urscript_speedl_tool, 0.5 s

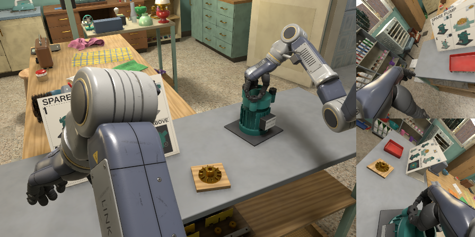R 257 485 906, 0 100 2, -100 0 -5, 10, tips 16 29 124, 16 65 125, 6 45 62, -10 43 56, -22 42 51. L -163 338 306, 0 100 0, 89 0 -45, 96, tips 15 12 123, 21 -106 124, 4 -106 125, -13 -107 122, -28 -104 102. Base. Camera 667, -2 53 85, 100 4 0

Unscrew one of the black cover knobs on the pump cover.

speedl(in_tool([-0.001, -0.001, -0.002, -0.01, 0.00, 0.06]), a=5) # right
rq_move(218) # right
set_thumb([0.000, -0.036, 0.009]) # right
set_index([-0.002, 0.034, 0.009]) # right
set_middle([0.000, 0.000, 0.000]) # right
set_ring([0.000, 0.000, 0.000]) # right
set_little([0.000, 0.000, 0.000]) # right
speedl(in_tool([0.001, 0.000, 0.000, 0.00, 0.00, 0.00]), a=5) # left
rq_move(0) # left
set_thumb([0.000, 0.000, 0.000]) # left
set_index([0.000, 0.000, 0.000]) # left
set_middle([0.000, 0.000, 0.000]) # left
set_ring([0.000, 0.000, 0.000]) # left
set_little([0.000, 0.000, 0.000]) # left
set_base([0.000, 0.000, 0.000])
